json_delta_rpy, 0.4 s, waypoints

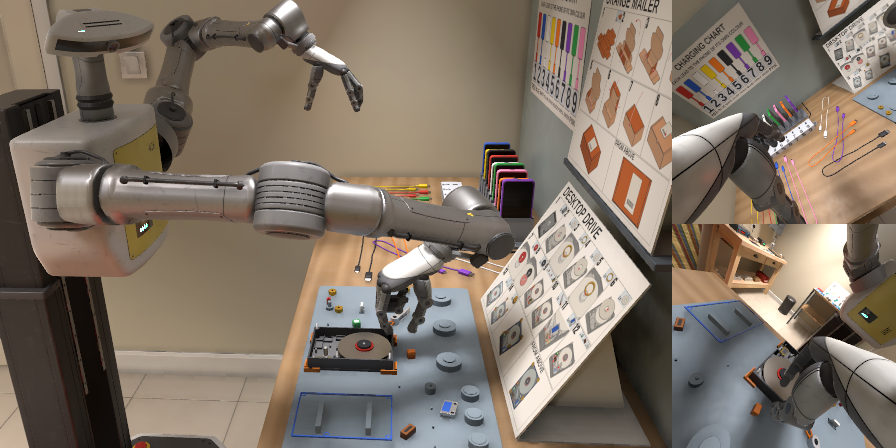R 620 -166 69, -4 0 -100, -98 -20 4, 13, tips 15 30 134, 17 71 135, 7 47 80, -10 43 71. L 451 419 335, 0 0 -100, -100 0 0, 104, tips 9 10 133, 25 -112 135, 6 -113 135, -11 -113 131. Base. Camera 605 -1133 662, -9 92 -38, 100 9 -2

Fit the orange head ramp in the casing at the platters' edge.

{"right": {"position": {"x": 17.8, "y": 3.6, "z": -10.0}, "rotation": {"roll": -0.3, "pitch": -0.6, "yaw": 0.4}, "grip": 0.08, "thumb": {"thumb_x": 0.4, "thumb_y": 3.3, "thumb_z": -0.1}, "index": {"index_x": -0.1, "index_y": -1.5, "index_z": -0.1}, "middle": {"middle_x": -0.1, "middle_y": 0.7, "middle_z": -0.1}, "ring": {"ring_x": -0.5, "ring_y": 0.0, "ring_z": 0.5}}, "left": {"position": {"x": 0.2, "y": -0.4, "z": -0.2}, "rotation": {"roll": 0.0, "pitch": 0.1, "yaw": 0.0}}, "base": {"forward": 0.1, "left": -0.1, "turn_left": 0.0}}
